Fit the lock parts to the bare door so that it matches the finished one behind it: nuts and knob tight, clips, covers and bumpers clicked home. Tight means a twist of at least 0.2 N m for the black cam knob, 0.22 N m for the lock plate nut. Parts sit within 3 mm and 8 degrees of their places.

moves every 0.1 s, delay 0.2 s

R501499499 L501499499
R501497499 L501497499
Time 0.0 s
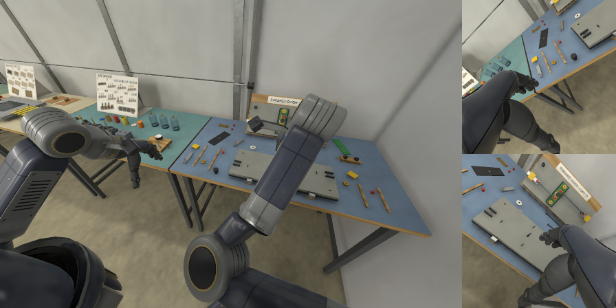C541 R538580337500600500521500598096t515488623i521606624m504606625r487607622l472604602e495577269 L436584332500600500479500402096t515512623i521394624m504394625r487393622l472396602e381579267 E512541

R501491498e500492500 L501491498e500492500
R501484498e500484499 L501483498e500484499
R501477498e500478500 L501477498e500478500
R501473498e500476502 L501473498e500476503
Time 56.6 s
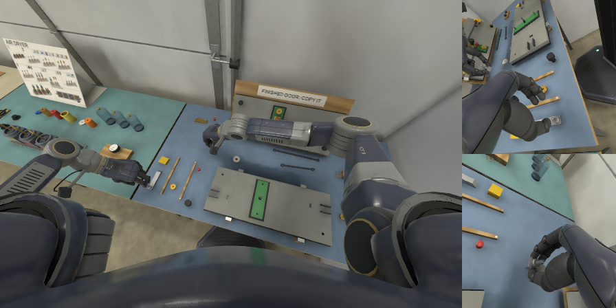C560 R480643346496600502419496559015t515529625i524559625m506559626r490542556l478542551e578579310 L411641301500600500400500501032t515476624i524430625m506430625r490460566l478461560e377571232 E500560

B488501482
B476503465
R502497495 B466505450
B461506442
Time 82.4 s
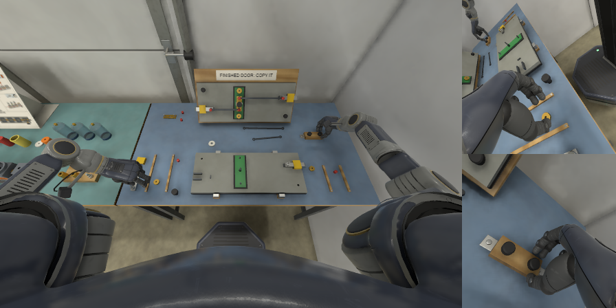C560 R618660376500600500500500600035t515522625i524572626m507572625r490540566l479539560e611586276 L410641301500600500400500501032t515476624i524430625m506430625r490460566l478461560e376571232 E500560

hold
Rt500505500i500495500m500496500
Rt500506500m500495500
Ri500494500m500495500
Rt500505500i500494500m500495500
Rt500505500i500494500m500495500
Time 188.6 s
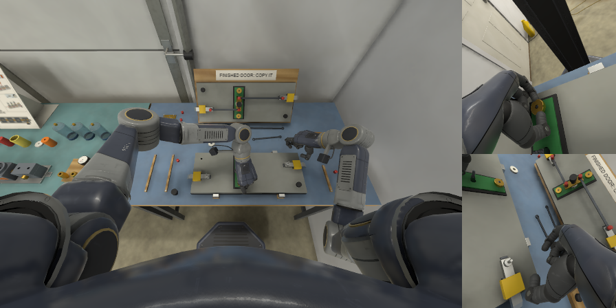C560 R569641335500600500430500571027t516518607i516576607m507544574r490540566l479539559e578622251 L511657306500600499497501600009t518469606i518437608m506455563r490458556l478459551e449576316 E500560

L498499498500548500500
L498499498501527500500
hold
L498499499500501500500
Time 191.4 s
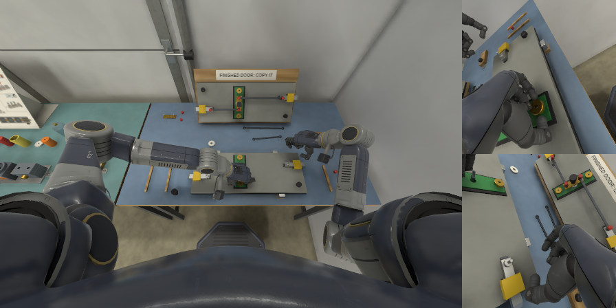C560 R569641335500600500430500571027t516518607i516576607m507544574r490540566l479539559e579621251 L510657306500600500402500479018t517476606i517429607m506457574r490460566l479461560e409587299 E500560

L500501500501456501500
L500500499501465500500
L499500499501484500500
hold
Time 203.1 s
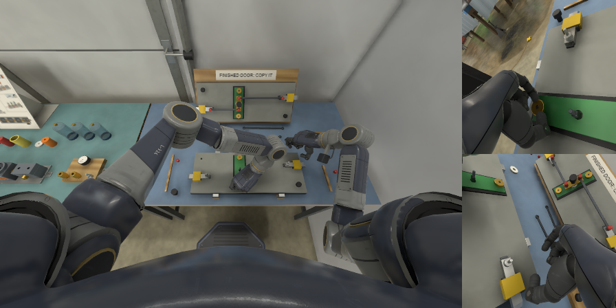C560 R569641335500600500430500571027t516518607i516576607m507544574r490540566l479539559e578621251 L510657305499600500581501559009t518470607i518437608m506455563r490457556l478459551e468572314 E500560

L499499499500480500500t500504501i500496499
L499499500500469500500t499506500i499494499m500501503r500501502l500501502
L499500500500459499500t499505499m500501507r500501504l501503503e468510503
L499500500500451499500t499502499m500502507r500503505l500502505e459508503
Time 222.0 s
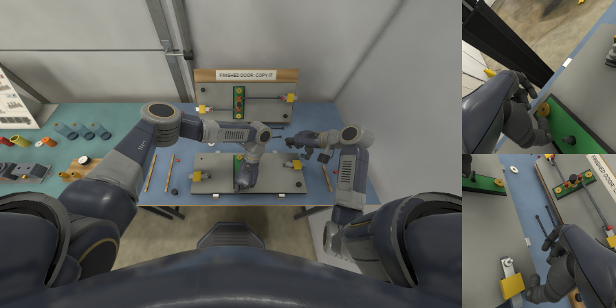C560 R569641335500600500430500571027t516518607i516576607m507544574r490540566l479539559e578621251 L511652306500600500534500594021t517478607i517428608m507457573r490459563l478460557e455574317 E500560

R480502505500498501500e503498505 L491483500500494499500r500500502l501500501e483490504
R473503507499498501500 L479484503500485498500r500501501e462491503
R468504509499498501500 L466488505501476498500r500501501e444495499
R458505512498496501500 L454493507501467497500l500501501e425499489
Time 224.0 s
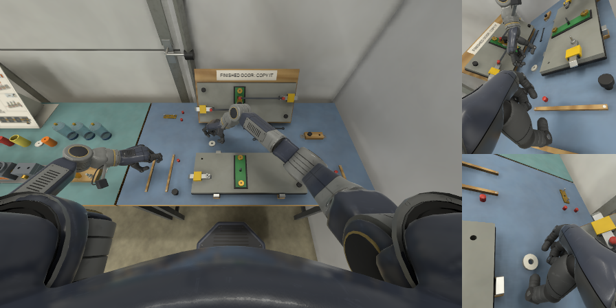C560 R476659364492599485414501551027t516518607i516576607m507544574r490540566l479539559e553602301 L413645324520597511424523439022t517479607i517427608m507457574r490460566l478461560e379576231 E500560

L444499509492459492500e499490492
L444500509492459492500e496484498
L445501509491459492500e492477508
L446505509491460492500e489473520
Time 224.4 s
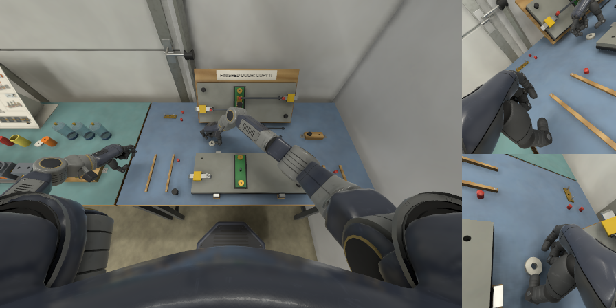C560 R475663364491598485414500550027t516518607i516576607m507544574r490540566l479539559e551601301 L388645328525596513478519404022t516479607i517427608m507457574r490460566l478461560e378571227 E500560

L449511509491463492500
L461518507493472494500
L476524504495481496500
L490526501497490499500
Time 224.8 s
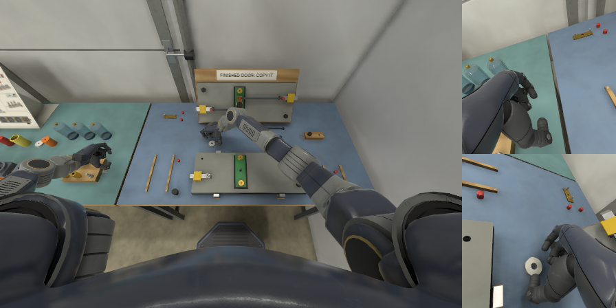C560 R475663364491598485414500551027t516518607i516576607m507544574r490540566l479539559e551601301 L364649333529594516536504407022t516479607i517427608m507457574r490460566l478461560e374563236 E500560

L498523500
L502514499
L502504499
hold
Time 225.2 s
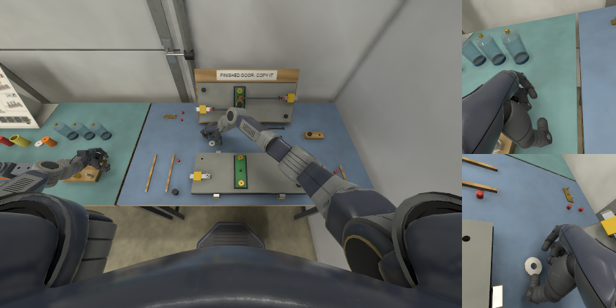C560 R475663364491598485414500551027t516518607i516576607m507544574r490540566l479539559e551602301 L360660334530594516548500412022t516479607i517427608m507457574r490460566l478461560e375568240 E500560

hold
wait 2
R502498499 L502498500
hold
L502498499
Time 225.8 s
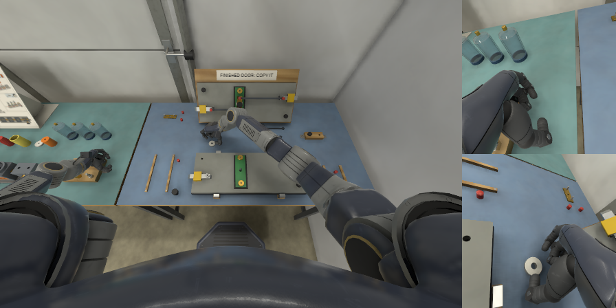C560 R475663364491598485414500551027t516518607i516576607m507544574r490540566l479539559e551602301 L360660334529594516548500412022t516479607i517427608m507457574r490460566l478461560e375568240 E500560

hold
hold
R501504498
R501509497500499500500
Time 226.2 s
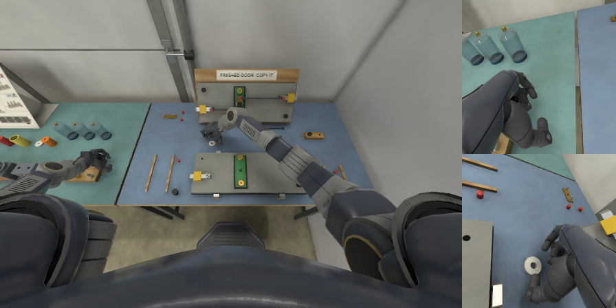C560 R476663364491598485414500551027t516518607i516576607m507544574r490540566l479539559e551602301 L360660334529594516548500412022t516479607i517427608m507457574r490460566l478461560e375568240 E500560

R501511498
R501511499
R501508498
R501504498
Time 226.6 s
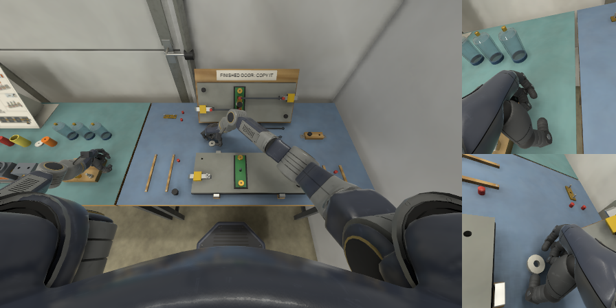C560 R476667364491598485413500550027t516518607i516576607m507544574r490540566l479539559e550602300 L360660334529594516548500412022t516479607i517427608m507457574r490460566l478461560e375568240 E500560

R501501499
hold
R501499499
hold
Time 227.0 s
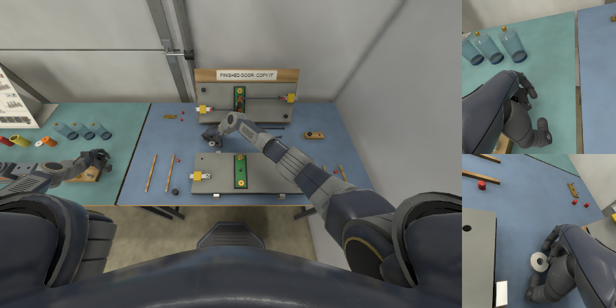C560 R476669364491598485413500550027t516518607i516576607m507544574r490540566l479539559e549602300 L360660334529594516548500412022t516479607i517427608m507457574r490460566l478461560e375568240 E500560

hold
R501500499
hold
Rt499500500
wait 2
Rt499499500
Rt500504500i500496500
Rt501505500i501495500
hold
Ri501495500
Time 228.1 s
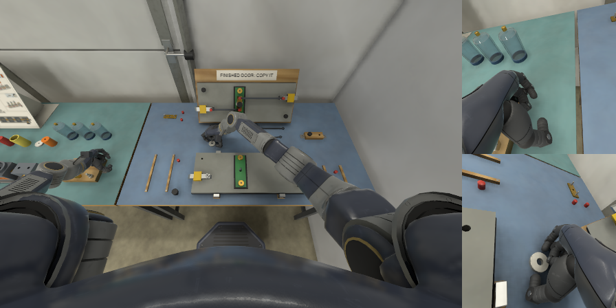C560 R476669364491598485413500550023t516520606i516573607m507544574r490540566l479539559e549602300 L360660334529594516548500412022t516479607i517427608m507457574r490460566l478461560e375568240 E500560

Ri500495500
Rt500501500
Rt499496500i500495500
Rt500499500i500499500
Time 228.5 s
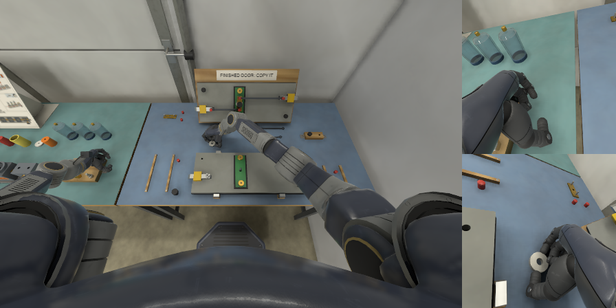C560 R476669364491598485413500550018t517522607i517568607m507544574r490540566l479539559e549602300 L360660334529594516548500412022t516479607i517427608m507457574r490460566l478461560e375568240 E500560

Rt500503499i500498499m500500499r500500499l500500499
Rt501507498i501497498m500500497r500500497l500500497
Rt501507498i501495498l501500497
Rt500504499m500500497r500500497
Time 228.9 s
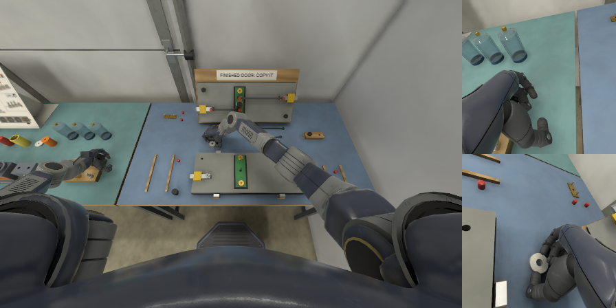C560 R476669364491598485413500550017t517523606i517567607m507544573r490540565l478539558e549602300 L360660334529594516548500412022t516479607i517427608m507457574r490460566l478461560e375568240 E500560

Rt500505499i501493498m500500497r500500497l501501498
Rm500500497l500500498
Rm500500497r500500497l500500498
Rm500500497r500501497l500500498
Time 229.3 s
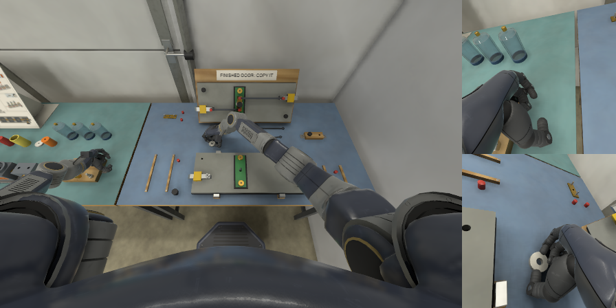C560 R476669364491598485413500550016t517525607i518567607m507544569r490540561l479540555e549602300 L360660334529594516548500412022t516479607i517427608m507457574r490460566l478461560e375568240 E500560

R501497499
R501494499m500500497r500501497l500501498
R501489499
R501483498
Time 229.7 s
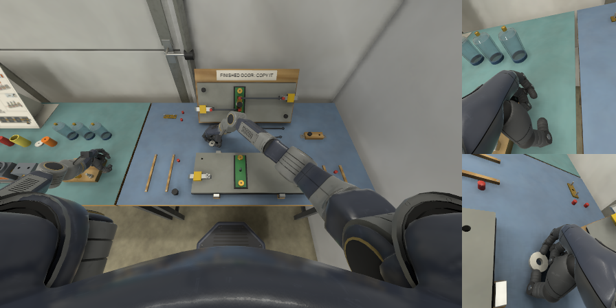C560 R476668364491598485413500550016t517525607i517567608m507544566r490541558l479540553e549602300 L360660334529594516548500412022t516479607i517427608m507457574r490460566l478461560e375568240 E500560

R501477498m500501498r500501499l500501499
R502472498
R506467494500499500500
R512466485500498500500r500501499
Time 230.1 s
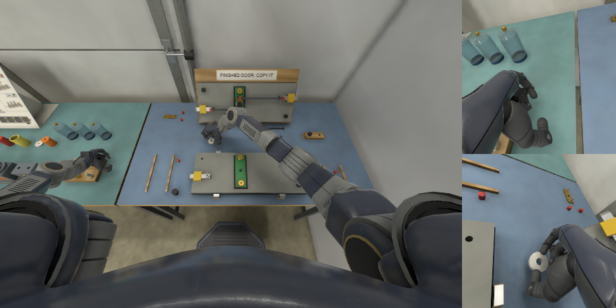C560 R476659364491598485413500550016t517525607i517567608m507545563r490542557l478541552e553602301 L360660334529594516548500412022t516479607i517427608m507457574r490460566l478461560e375568240 E500560

R523471472500495500500e530509488
R533479461500493500500e535515479
R539489454499492499500
R540496451499491499500
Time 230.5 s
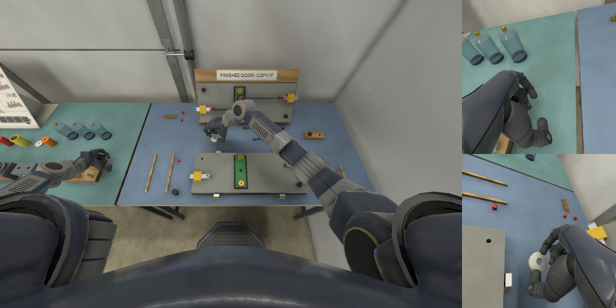C560 R485646353492599486410499544016t517525607i517567608m507545563r490543556l478542551e566606294 L360660334529594516548500412022t516479607i517427608m507457574r490460566l478461560e375568240 E500560

R539499452499491499500
R537501454499491499500
R532503460499492499500
R526504468498494500500
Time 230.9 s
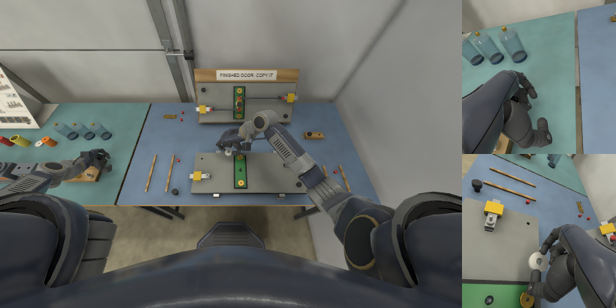C560 R502645333495599485406500533016t517525607i517567608m507545563r490543556l478542551e575616276 L360660334529594516548500412022t516479607i517427608m507457574r490460566l478461560e375568240 E500560

R519508477499495500500
R513511484499497499500e500505483
R507508491499498499500
hold
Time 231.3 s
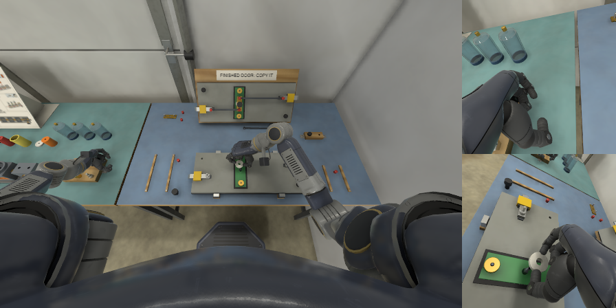C560 R510648322496599484404501527016t517525607i517567608m507545563r490543556l478542551e575621263 L360660334529594516548500412022t516479607i517427608m507457574r490460566l478461560e375568241 E500560

hold
hold
hold
hold
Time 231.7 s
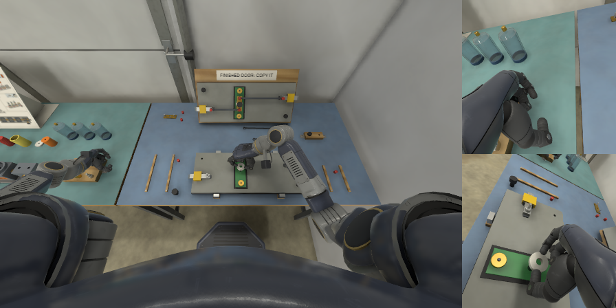C560 R511649322497599483403501526016t517525607i517567608m507545563r490543556l478542551e575621263 L360660334529594516548500412022t516479607i517427608m507457574r490460566l478461560e375568241 E500560

hold
R502500499
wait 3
R501504498500500498500
R501508498500500497500
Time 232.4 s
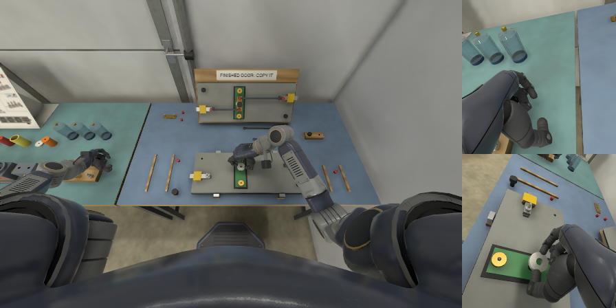C560 R511649322497599483403501526016t517525607i517567608m507545563r490543556l478542551e575621263 L360660334529594516548500412022t516479607i517427608m507457574r490460566l478461560e375568241 E500560

R501510498
R501509499501500499500
R501507499
R501504499
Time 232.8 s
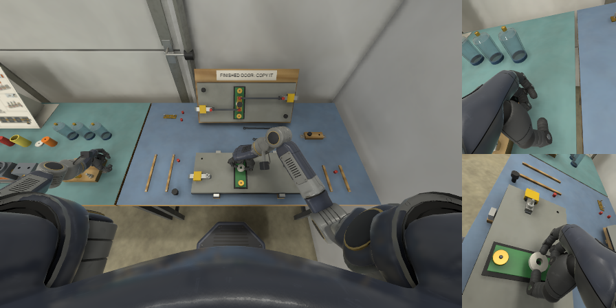C560 R511653321500599483403504526016t517525607i517567608m507545563r490543556l478542551e574621262 L360660334529594516548500412022t516479607i517427608m507457574r490460566l478461560e375568241 E500560

R501504499
R501504499
R501502499
R501501499
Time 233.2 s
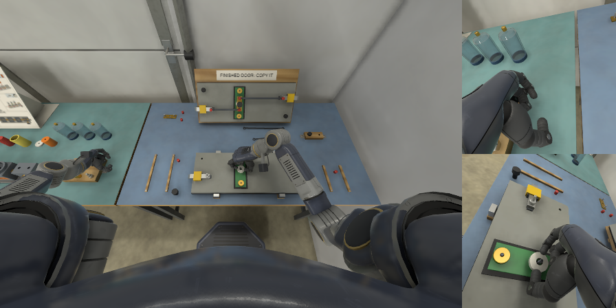C560 R511655321500599484404505526016t517525607i517567608m507545563r490543556l478542551e574622261 L360660334529594516548500412022t516479607i517427608m507457574r490460566l478461560e375568241 E500560

hold
hold
R501504499
R501507499
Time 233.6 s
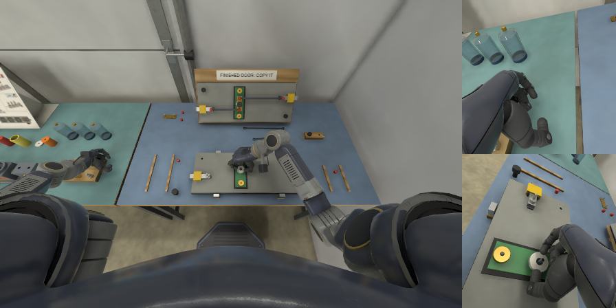C560 R511656321500599484404505526016t517525607i517567608m507545563r490543556l478542551e574622261 L360660334529594516548500412022t516479607i517427608m507457574r490460566l478461560e375568241 E500560

R501505499
R501502499
hold
hold
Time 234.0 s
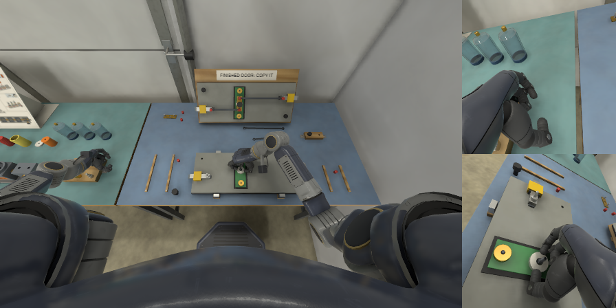C560 R511658321500599484404505526016t517525607i517567608m507545563r490543556l478542551e573622260 L360660334529594516548500412022t516479607i517427608m507457574r490460566l478461560e375568241 E500560

Ri501495498
Rt500501499i500498499
Rt500499500i500501500
Rt500497500i500502500
Rt500496500i500503500
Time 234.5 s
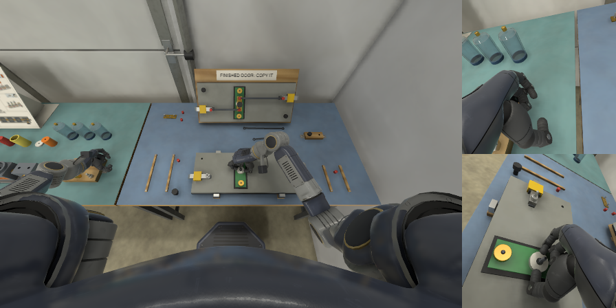C560 R511658322500599484404505526016t517525607i517568608m507545563r490543556l478542551e573622260 L360660334529594516548500412022t516479607i517427608m507457574r490460566l478461560e375568241 E500560

Rt499495501i499504500
Rt499496500i499507500m500499505r500500503l500499501
Rm500499506r500499504l501497503
Ri499505500m500500507r500498507l501498505
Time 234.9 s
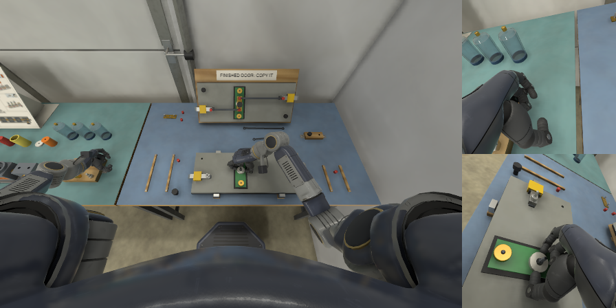C560 R511658322500599484404505526023t517520607i517571608m507545563r490543556l478542551e573622260 L360660334529594516548500412022t516479607i517427608m507457574r490460566l478461560e375568241 E500560

Rm500500506r500499504l500499503
Rm500500505r499500504l500500502
Rr500500502l500500502
R501499499m500500502r500500502
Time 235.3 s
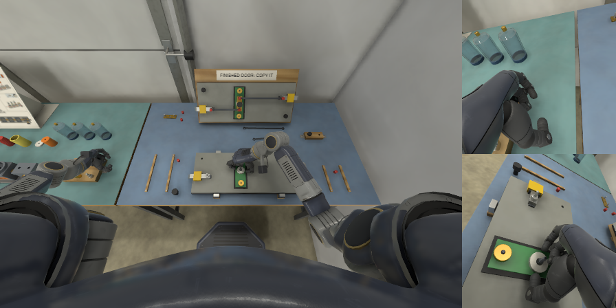C560 R511658322500599484404505526027t516518607i516576607m507544571r490541562l478539556e573622260 L360660334529594516548500412022t516479607i517427608m507457574r490460566l478461560e375568241 E500560

R501497499r500500502
R501494499i500499500r500500502l501500502
R501490499r500499501
R501486499r500499501
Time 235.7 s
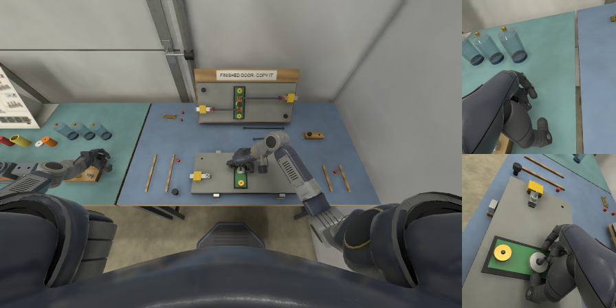C560 R511657322500599484404505526027t516518607i516577608m507544574r490541565l478539558e573622261 L360660334529594516548500412022t516479607i517427608m507457574r490460566l478461560e375568241 E500560

R501490498i500499500l500500501
hold
hold
hold
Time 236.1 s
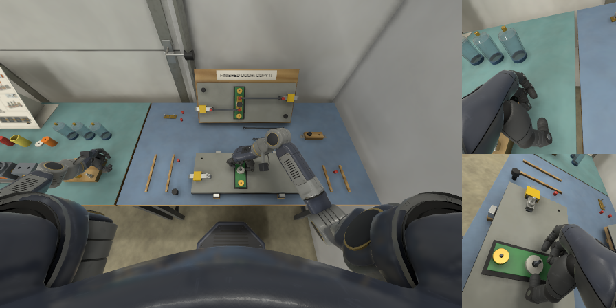C560 R511653321500599484404505526026t516518607i516576608m507544574r490540566l479539559e574621262 L360660334529594516548500412022t516479607i517427608m507457574r490460566l478461560e375568241 E500560

R505492494501498501500
R510484488502496501500
R513479482503495501500
R516475479504493501500
